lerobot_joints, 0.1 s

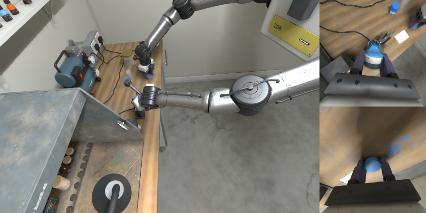R joints 72 45 -102 63 -90 62 -110, 591 -415 17, 0 0 -100, -78 -62 0, 38. L joints 72 -5 -84 35 101 -43 139, 706 -118 137, 27 -64 -72, -92 -40 0, 39. Torso joints 639. Base. Camera 707 407 731, -11 -61 -79, -94 33 -12
{"right_j1.pos": 72.3, "right_j2.pos": 45.3, "right_j3.pos": -102.5, "right_j4.pos": 62.9, "right_j5.pos": -90.0, "right_j6.pos": 62.1, "right_j7.pos": -109.5, "right_grip.pos": 41, "left_j1.pos": 72.4, "left_j2.pos": -4.7, "left_j3.pos": -83.6, "left_j4.pos": 34.6, "left_j5.pos": 101.1, "left_j6.pos": -42.9, "left_j7.pos": 139.1, "left_grip.pos": 42, "t1.pos": 638.7, "forward.pos": 0.0, "left.pos": 0.0, "turn_left.pos": 0.0}

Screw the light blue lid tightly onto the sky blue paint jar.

{"right_j1.pos": 74.4, "right_j2.pos": 46.9, "right_j3.pos": -102.3, "right_j4.pos": 65.8, "right_j5.pos": -90.3, "right_j6.pos": 64.1, "right_j7.pos": -108.3, "right_grip.pos": 0, "left_j1.pos": 72.3, "left_j2.pos": -4.8, "left_j3.pos": -83.5, "left_j4.pos": 34.5, "left_j5.pos": 101.1, "left_j6.pos": -42.9, "left_j7.pos": 139.0, "left_grip.pos": 32, "t1.pos": 638.8, "forward.pos": -0.1, "left.pos": -0.2, "turn_left.pos": 0.0}
